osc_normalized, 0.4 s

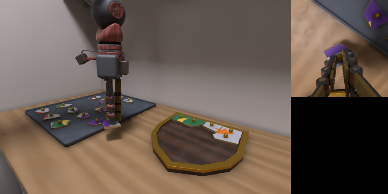R 473 -208 77, -1 1 -100, 93 37 0, 11. Base. Camera 127 -460 265, 88 37 -29, 39 -92 1

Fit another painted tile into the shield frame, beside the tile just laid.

[0.156, -0.645, 0.007, 0.004, 0.008, 0.282, 1.00, 0.000, 0.000, 0.000]
